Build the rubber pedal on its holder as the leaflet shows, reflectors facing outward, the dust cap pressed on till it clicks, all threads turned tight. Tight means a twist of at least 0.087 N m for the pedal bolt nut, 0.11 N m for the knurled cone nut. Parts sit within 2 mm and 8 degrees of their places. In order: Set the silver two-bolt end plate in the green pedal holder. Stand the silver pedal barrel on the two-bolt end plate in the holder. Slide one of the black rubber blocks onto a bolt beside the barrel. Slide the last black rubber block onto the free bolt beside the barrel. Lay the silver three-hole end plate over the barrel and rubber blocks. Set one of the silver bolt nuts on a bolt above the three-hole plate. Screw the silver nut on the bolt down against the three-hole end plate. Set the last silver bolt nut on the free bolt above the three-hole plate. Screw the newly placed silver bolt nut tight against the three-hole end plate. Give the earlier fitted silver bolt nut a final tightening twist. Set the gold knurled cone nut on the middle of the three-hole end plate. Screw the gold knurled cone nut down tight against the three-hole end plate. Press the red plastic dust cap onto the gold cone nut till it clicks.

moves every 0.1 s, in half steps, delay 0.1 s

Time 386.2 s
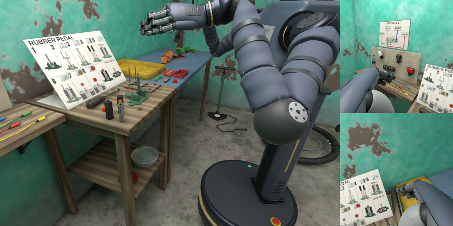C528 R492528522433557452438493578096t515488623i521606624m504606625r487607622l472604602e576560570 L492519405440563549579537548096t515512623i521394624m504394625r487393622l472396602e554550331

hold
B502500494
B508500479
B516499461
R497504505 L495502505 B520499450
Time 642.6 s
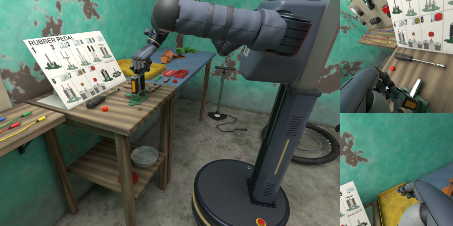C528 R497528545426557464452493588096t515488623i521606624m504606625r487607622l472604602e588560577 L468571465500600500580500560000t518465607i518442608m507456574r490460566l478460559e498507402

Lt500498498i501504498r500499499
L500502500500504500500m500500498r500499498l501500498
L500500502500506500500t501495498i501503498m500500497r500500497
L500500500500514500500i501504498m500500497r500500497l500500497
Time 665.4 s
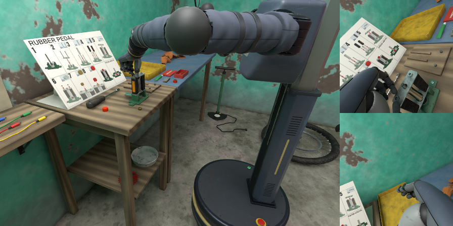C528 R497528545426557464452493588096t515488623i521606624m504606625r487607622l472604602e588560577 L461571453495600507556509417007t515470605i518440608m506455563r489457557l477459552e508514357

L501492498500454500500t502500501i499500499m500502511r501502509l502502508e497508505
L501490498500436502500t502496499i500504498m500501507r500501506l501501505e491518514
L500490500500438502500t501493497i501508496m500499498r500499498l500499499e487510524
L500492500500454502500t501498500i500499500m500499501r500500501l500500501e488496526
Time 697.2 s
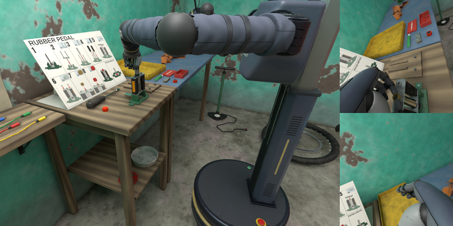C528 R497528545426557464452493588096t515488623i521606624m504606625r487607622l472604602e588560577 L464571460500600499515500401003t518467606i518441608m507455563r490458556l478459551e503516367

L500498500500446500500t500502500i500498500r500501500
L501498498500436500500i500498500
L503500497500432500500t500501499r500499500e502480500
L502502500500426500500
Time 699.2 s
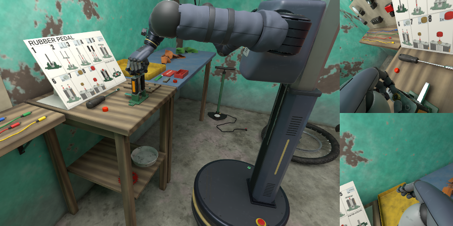C528 R497528545426557464452493588096t515488623i521606624m504606625r487607622l472604602e588560577 L465571459500600500580500560005t518469606i518440608m507457571r491460563l479461557e498510395

L500500500500502500500t500498500i500501499l500500501
L500500500500502500500t501495498i501503497m500500498r500500499l500499498
L500502500500504500500t501493497i501505496m500500497r500500497l501500497
L500500500500506500500m500500497l501499497
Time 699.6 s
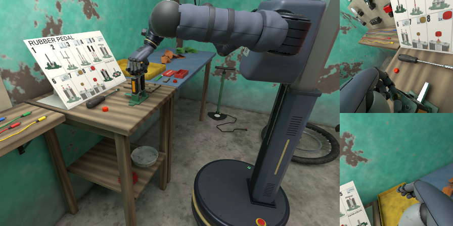C528 R497528545426557464452493588096t515488623i521606624m504606625r487607622l472604602e588560577 L465571459500600500581500559004t518468606i518441608m507456573r490460565l479461558e498510395

L500500500500514500500t500494498i501506498m500500497r500500497l501499497
L498500499500538500500m500500497r500500497
L498500499500566500500m500500497l500500498e506488441
L496500499500590500500i501506497m500500497r499500497l500500498
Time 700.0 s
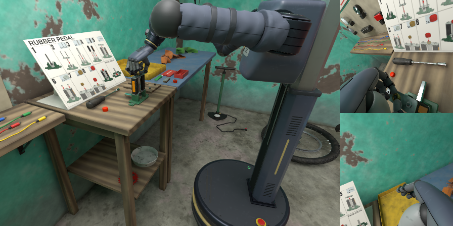C528 R497528545426557464452493588096t515488623i521606624m504606625r487607622l472604602e588560577 L465571459500600499595500532003t518467606i518441608m507456569r491460561l479460555e498509388

L496500501500606498500e518496405
L498500500501612498500m500500497r500499497l500499498
L498500500502608500500e523496426
L499500502502594500500t500494497m500500497l500499498
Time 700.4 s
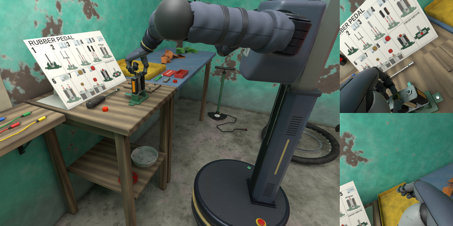C528 R497528545426557464452493588096t515488623i521606624m504606625r487607622l472604602e588560577 L465571459501600499592499462003t518467606i518441608m507456565r490459558l479459553e501509373

L499500502502580500500m500499498r499499499e511500470
L499500502502574500500
L499500502502572500500
L499500502502572500500r500498499
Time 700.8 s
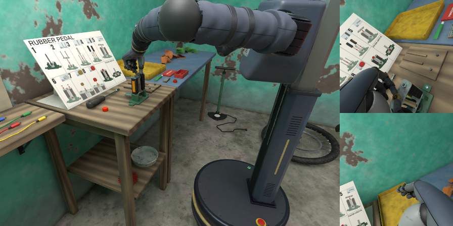C528 R497528545426557464452493588096t515488623i521606624m504606625r487607622l472604602e588560577 L464571459500600499547499412003t518467606i518441608m507455563r490458557l478459551e504510365

L499498502500564500500
L500498502500546500500
L500500500500526500500
L500500500500512500500
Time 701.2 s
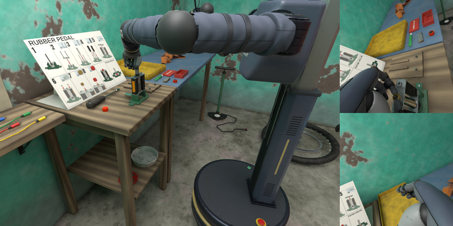C528 R497528545426557464452493588096t515488623i521606624m504606625r487607622l472604602e588560577 L464571460500600500515499401003t518467606i518441608m507455563r490457556l478459551e503515366

hold
hold
hold
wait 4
L500500500500496500500t500497498i501503498
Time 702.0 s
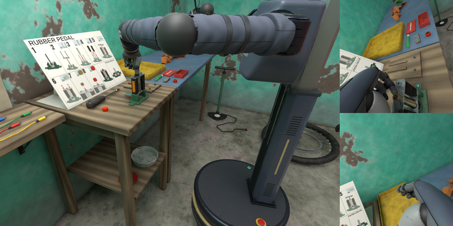C528 R497528545426557464452493588096t515488623i521606624m504606625r487607622l472604602e588560577 L464571460500600500512500401003t518467606i518441608m507455563r490457556l478459551e503516367

L500500500500486500500t500499500i500501500
L500500498500466500500t500501500i500499500
L500500498500446500500t500503500i500498500
L500500498498436500500e504474493
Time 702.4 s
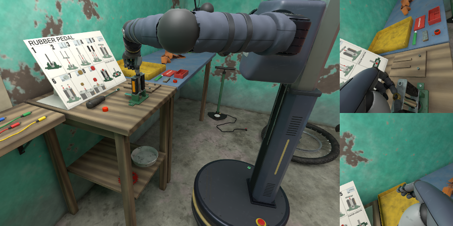C528 R497528545426557464452493588096t515488623i521606624m504606625r487607622l472604602e588560577 L464571459500600500530500405005t518468606i518440608m507455563r490457556l478459551e504515366

L502500500500432500500t500501500i500499500
L502500500500426500500
L502500500500420500500t500499500i500499500m500501503r500501502l500501502
L502500500500414500500m500501505l501502502
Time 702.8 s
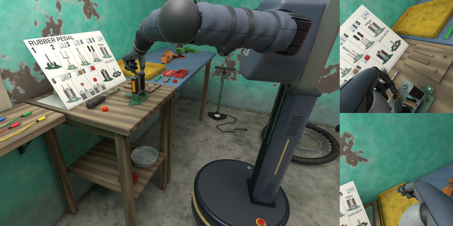C528 R497528545426557464452493588096t515488623i521606624m504606625r487607622l472604602e588560577 L464571459501600499575499434007t518469606i518438608m507455563r490457556l478459551e504510366

L502500500500408500500t499499500m500500506r500503504l501502505
L502500500498406500500m500500505r500503504
L502500500498404500500l500500503e481496581
L502500500498406500500r500500502
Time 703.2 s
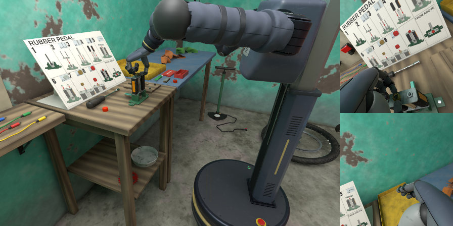C528 R497528545426557465452493588096t515488623i521606624m504606625r487607622l472604602e588560577 L465571459500600500600500497006t517469606i518438608m507456570r490460561l479461556e501509376

L502500500498416499500l500500501
L502502501498430499500r500499501e493506563
L502502500498450499500r500499501
L502502500500470498500t501499500
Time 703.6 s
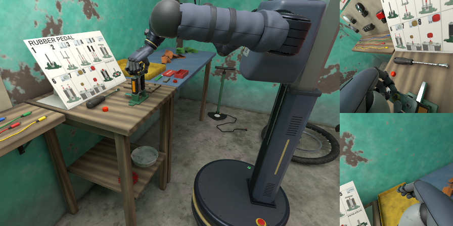C528 R497528545426557464452493588096t515488623i521606624m504606625r487607622l472604602e588560577 L465571459500600500585500552007t517469607i518438608m507456571r490460562l478461557e498510392

L502502500500486498500
hold
Lt501499499
hold
Li500505500m499500503r500500503l500500502
L500500498500502500500t499500500
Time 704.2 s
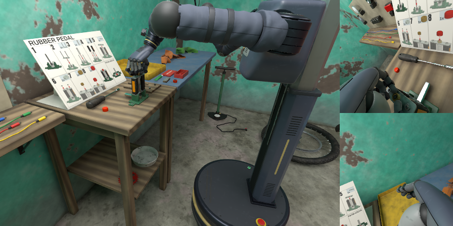C528 R497528545426557464452493588096t515488623i521606624m504606625r487607622l472604602e588560577 L466571459500600500580500560006t518468606i518438608m507456571r490459563l478461557e498511396

Li500505500m500500503
L500502500500502500500t499498500i500501499m500500501
L500502500500502500500t500495498i501503498m500500498r500500498l501500499
L500502500500502500500t501492497i501505497m500500497r500500497l501499497
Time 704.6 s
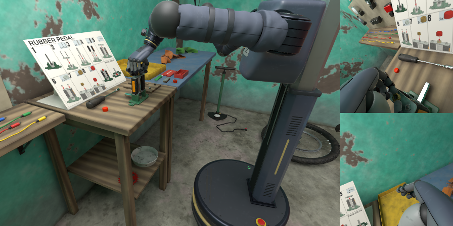C528 R497528545426557464452493588096t515488623i521606624m504606625r487607622l472604602e588560577 L465571459500600500580500559004t518469607i518441608m506457574r490459566l478461559e498511395

L500500500500504500500m500500497r500500497
L500500500500506500500i501506497m500500497r500500497l501500497
L500500498500516500500m500500497r500500497l500500498
L498500499500542500500m500500497r500500497l500500498
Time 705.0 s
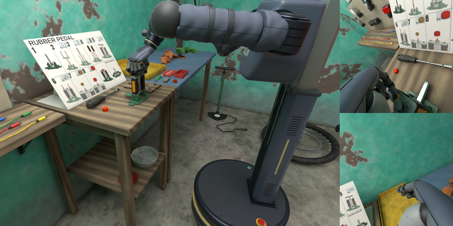C528 R497528545426557464452493588096t515488623i521606624m504606625r487607622l472604602e588560577 L465571459500600499582500557003t518467606i518441608m506457570r490459562l479460556e498511395

L498500499502568500500e506490441
L498500499502592500500m500500497r500499497l500499498
L496500499500608500500e519492409
L496500501500612500500m500500497r500499498l500499498
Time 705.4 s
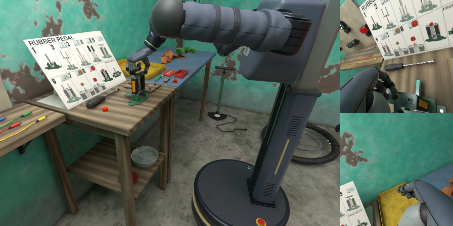C528 R497528545426557464452493588096t515488623i521606624m504606625r487607622l472604602e588560577 L465571459500600500599500512003t518467606i518441608m506457567r490459559l479460553e499509382

L498500500502608500500e523500426
L498500500502594500500t500493497m500499498r499499498l500499499
L499500502502578500500e511502470
L499500502502572500500
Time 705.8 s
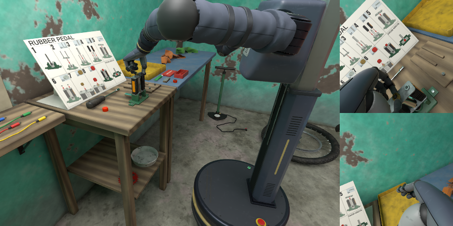C528 R497528545426557464452493588096t515488623i521606624m504606625r487607622l472604602e588560577 L465571459500600499578499437003t519467606i518441608m506456564r490458557l478459552e504509367

L499500502502572500500
L499500502500572500500
L499500502500562500500
L500500500502544500500
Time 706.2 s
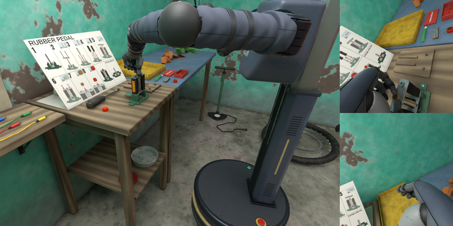C528 R497528545426557464452493588096t515488623i521606624m504606625r487607622l472604602e588560577 L464571460500600499533499406003t518467606i518441608m506456563r490458556l478458551e504513365

L500498500500526500500
hold
hold
hold
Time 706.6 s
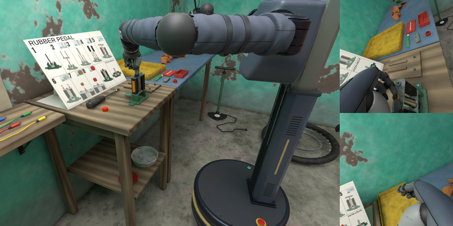C528 R497528545426557464452493588096t515488623i521606624m504606625r487607622l472604602e588560577 L464571460500600499512500401003t518467606i518441608m506456563r490458556l478458551e503516367

L500500500500496498500t500497499i501503499
L500500500500488498500t500501500i500501500
L500500498500466500500t500502500i500498500
L500500498500446500500t500502500
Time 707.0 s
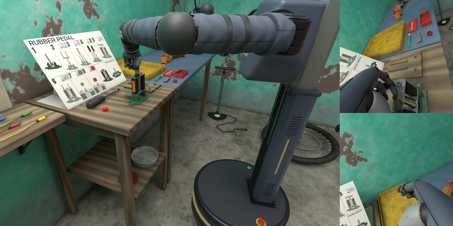C528 R497528545426557464452493588096t515488623i521606624m504606625r487607622l472604602e588560577 L464571460500600499516499401004t518467607i519441608m506456563r490458556l478458551e503516367

L501500498500436500500i500498500
L501500498500432500500e502480500
L502498500500428500500t500499500
L502498500500422500500
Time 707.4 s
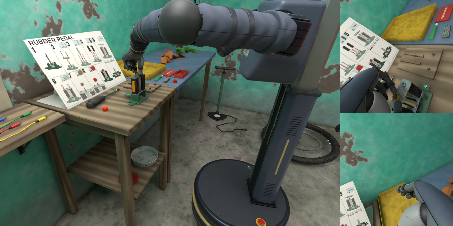C528 R497528545426557464452493588096t515488623i521606624m504606625r487607622l472604602e588560577 L464571459500600499558499419007t518469607i518439608m506456563r490458556l478458551e505510365

L502500500500416500500
L502500500500410500500
L502500500498406500500i500499500m500500502r500501501l500501501
L502502500498404500500e480494579
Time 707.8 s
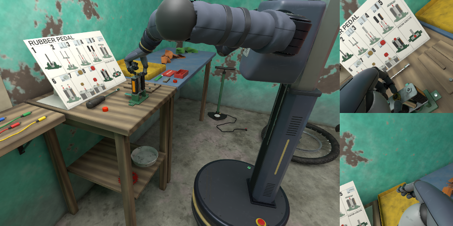C528 R497528545426557464452493588096t515488623i521606624m504606625r487607622l472604602e588560577 L465571459501600500595499469006t518469607i518439608m506456563r490458556l478458551e502509372

L502502501498406500500r500500501
L502500501498416500500
L502502500498428499500t500499499
L502502500500448498500
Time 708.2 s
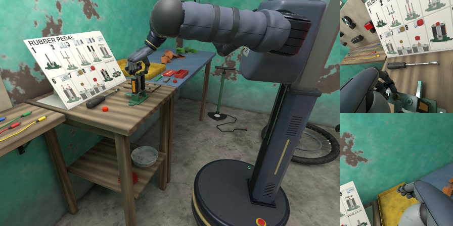C528 R497528545426557465453493588096t515488623i521606624m504606625r487607622l472604602e588560577 L465571459499600500593500536007t518469607i518438608m506456565r490458557l478459552e498509388

L502502500500470498500e499498529
L502502500500486498500
hold
hold
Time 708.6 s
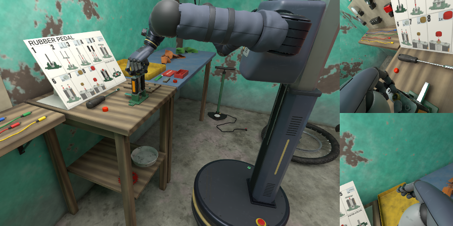C528 R497528545426557464452493588096t515488623i521606624m504606625r487607622l472604602e588560577 L466571459500600500580500560007t518469606i518438608m506456565r490458557l478459552e498510395

Li500504500m500501509r500502509l501502508
L500500500498502500500t499500500i500505500
Li500505500m500500507
L500502500500502500500t500498499i500501499l501500501
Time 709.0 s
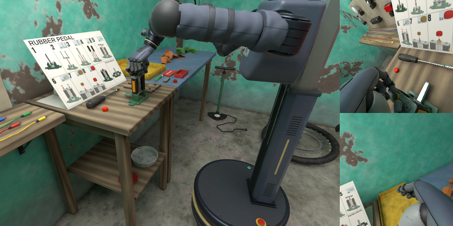C528 R497528545426557464452493588096t515488623i521606624m504606625r487607622l472604602e588560577 L465571459500600500580500560005t518469606i518440608m506457572r490460564l478461558e498510395

L500502500t501495498i501502498m500500499r500499498l501499498
L500502500500504500500t501493497i501504497m500500497r500500497l501500497
L500500500500506500500i501505497r500500497
L498500499500514500500t501494498i501506498m500500497r500500497l500500497
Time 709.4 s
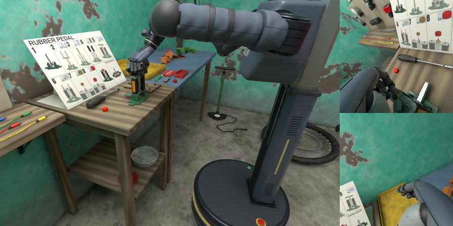C528 R497528545426557464452493588096t515488623i521606624m504606625r487607622l472604602e588560577 L466571459500600499581501558003t518467606i519441607m506457572r490460564l479461558e498510395

L498500499500538500500m500500497r500500497
L498500499500566498500m500500497r500500497l501499498
L496500501501590498500m500500497r500499497l501499498e511492419
L496500501502606500500
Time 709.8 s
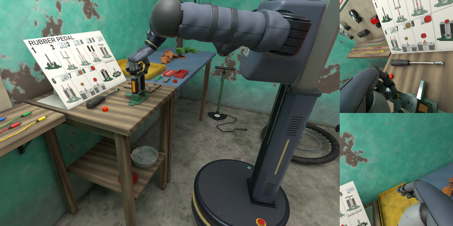C528 R497528545426557464452493588096t515488623i521606624m504606625r487607622l472604602e588560577 L465571459500600499597500523003t518467606i519441608m506456568r490460560l479460555e499509383

L496500501502612500500m500500497r500499497l500500498e523502408
L497500503500610500500e523496426
L499500502500594500500m500500497r500499498l500499498
L499500502502580500500e513500468
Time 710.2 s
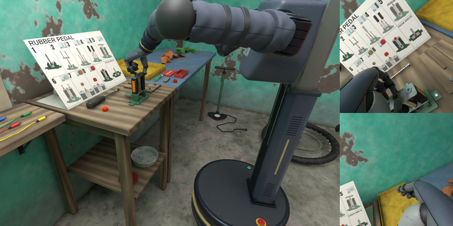C528 R497528544426557464452493588096t515488623i521606624m504606625r487607622l472604602e588560577 L465571459500600499588499452003t519467606i519441608m506456565r490459557l479460552e503508370

L499500502502574500500t500493497i501506497m500499498r500499499l500499499
L501500504500572500500
L501500504500570500500
L501500504500564500500
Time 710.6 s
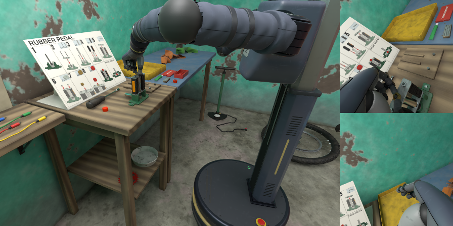C528 R497528545426557464452493588096t515488623i521606624m504606625r487607622l472604602e588560577 L464571459500600499547499412003t519466606i519441608m506456563r490458556l478458551e504510365

L500500502500548500500
L502500501500528500500
L502500501500512500500
hold
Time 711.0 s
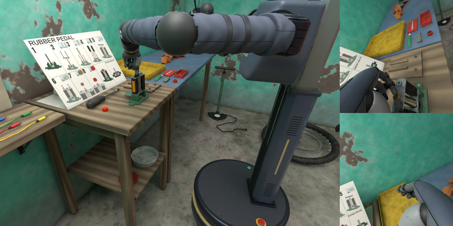C528 R497528545426557464452493588096t515488623i521606624m504606625r487607622l472604602e588560577 L464571460500600500513500401003t519466606i519441608m506455563r490458556l478458551e503516367

hold
hold
L502500500498494500500t499496498i500504498
L502500500498486500500t500499500i500501500
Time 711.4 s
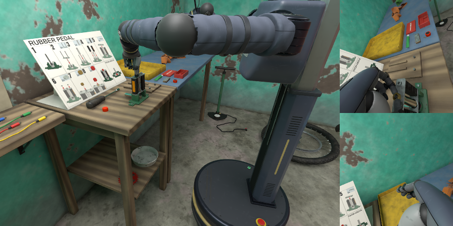C528 R497528545426557464452493588096t515488623i521606624m504606625r487607622l472604602e588560577 L464571460500600500512500401003t519466606i519441608m506455563r490458556l478458551e503516367

L500500500498466500500t500501500i500499500
L500500498500446500500t500503500i500497500
L500500498500436500500t501502499e506472490
L501500498500432500500e502480500
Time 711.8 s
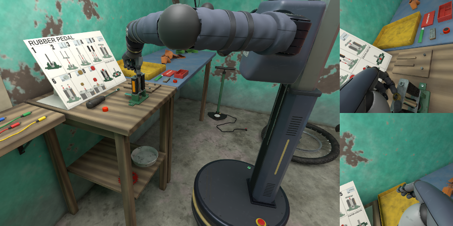C528 R497528545426557464452493588096t515488623i521606624m504606625r487607622l472604602e588560577 L464571459500600499542499409006t518469607i518439608m506455563r490458556l478458551e504513365

L501500498500428500500
L501500498498422500500t500499500
L502498500498416500500
L500500500500410500500
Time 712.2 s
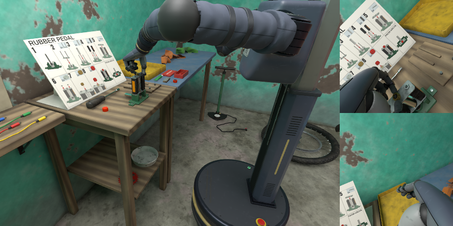C528 R497528545426557464452493588096t515488623i521606624m504606625r487607622l472604602e588560577 L465571459501600499584499446007t519469606i518438608m506455563r490458556l478458551e504509367

L500500500500406500500
L502500500498404500500e480496579
L502500501498406500500
L502500501498416500500
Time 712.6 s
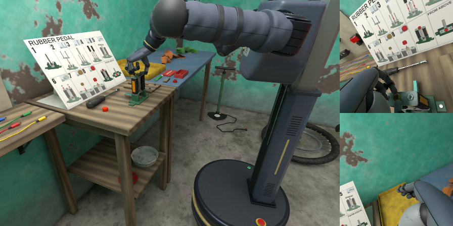C528 R497528545426557465452493588096t515488623i521606624m504606625r487607622l472604602e588560577 L465571459500600500599500513007t519469606i518438608m506455563r490458556l478458551e500509380

L502502500498428500500e493506563
L502502500498448499500t500499500
L502502500498468499500
L502502500500486498500
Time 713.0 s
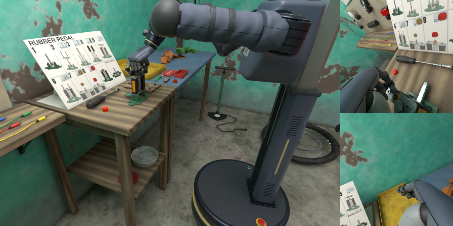C528 R497528545426557464452493588096t515488623i521606624m504606625r487607622l472604602e588560577 L465571459500600500582501557007t518469606i518438608m506455563r490458556l478458551e498510394

hold
hold
hold
Lt499500500i500504500m500501512r500502510l501503509
Li500505500
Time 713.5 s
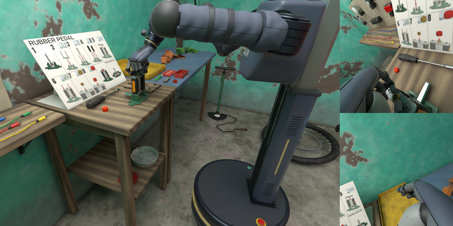C528 R497528545426557464452493588096t515488623i521606624m504606625r487607622l472604602e588560577 L466571459500600500580500560006t518468606i518438608m506456563r490458557l478459551e498510395

L500502498500502500500i500505500
Lt500497499i500501499l500499501
L500502500500502500500t500494498i501502498m500500498r500499498l500499498
L500502500500504500500t500492497i501504497m500500497r500500497
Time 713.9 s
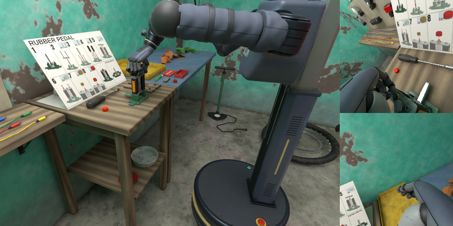C528 R497528545426557464452493588096t515488623i521606624m504606625r487607622l472604602e588560577 L465571459500600500581500559004t518469607i518441608m507457574r490460566l479461560e498510395

L500500500500506500500m500500497r500500497l501500497
L500500498500514500500i500505498m500500497r500500497
L498500499500538500500i501506498m500500497r500500497l501500498
L498500499502566500500m500500497r500500497l500500498e506488441
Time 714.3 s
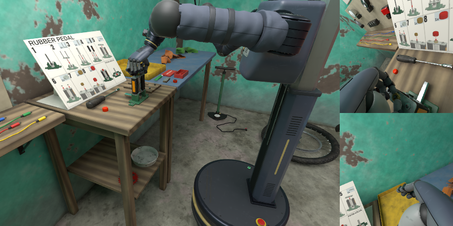C528 R497528545426557464452493588096t515488623i521606624m504606625r487607622l472604602e588560577 L465571459500600499584500554003t518467606i518441607m507456570r490460562l479461556e498510394

L496500499502590500500
L496500499500606498500m500500497r500500497l500500498
L498500500500612498500e523500408
L498502500502610500500m500500497r499499498l500499498e524494422
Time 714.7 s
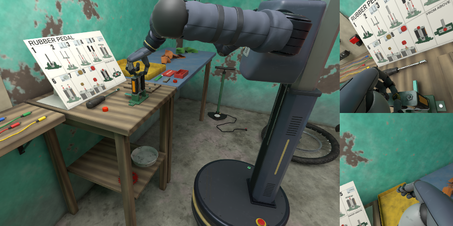C528 R497528545426557464452493588096t515488623i521606624m504606625r487607622l472604602e588560577 L465571459501600499600499493003t518467607i519441608m507456567r491460559l479461554e500509378

L498500500502596500500
L498500500502580500500e513498468
L498502500502572500500m500499498r500499499l500499499
L499500502502572500500
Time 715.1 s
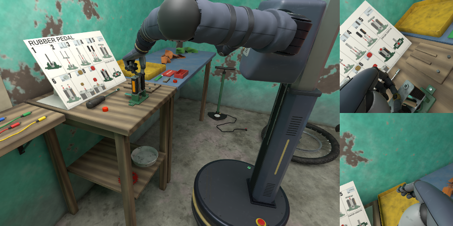C528 R497528545426557464452493588096t515488623i521606624m504606625r487607622l472604602e588560577 L464571459500600499569499428003t518467606i518441608m507456564r490459557l479460552e504508366

L499500502502572500500
L499500502502564500500i501505497r500498499
L499500502500546500500
L500500500500526498500
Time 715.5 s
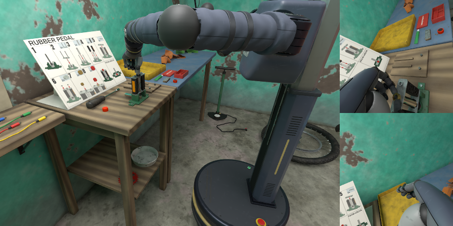C528 R497528545426557464452493588096t515488623i521606624m504606625r487607622l472604602e588560577 L464571460500600500524500403003t518467606i519441608m507455563r490458556l478459551e504514366

L500500500500512498500
hold
L500500500500500500500
hold
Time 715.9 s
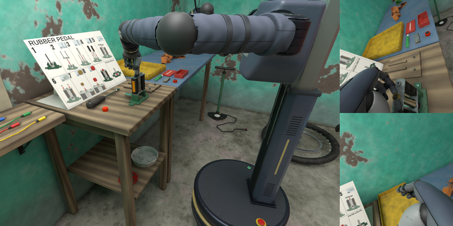C528 R497528545426557464452493588096t515488623i521606624m504606625r487607622l472604602e588560577 L464571460500600499512499401003t518467606i519441607m507455563r490457556l478459551e503516367

L500500500500498500500t500496499i500503499
L500500500500494500500t500499500i500501500
L500500500500480500500t500501500i500499500
L498500499500458500500t500502501i500498500
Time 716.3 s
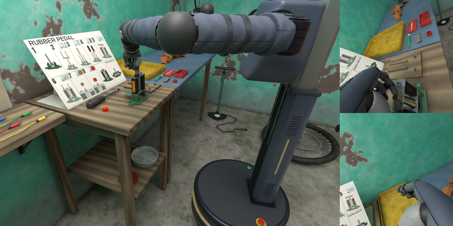C528 R497528545426557464452493588096t515488623i521606624m504606625r487607622l472604602e588560577 L464571460500600500516500401004t518467607i518441608m507455563r490457556l478459551e503516367

L500500498500440500500t500502500
L501500498500432500500e504478493
L502500500500430500500t500501499
L502498500500426500500
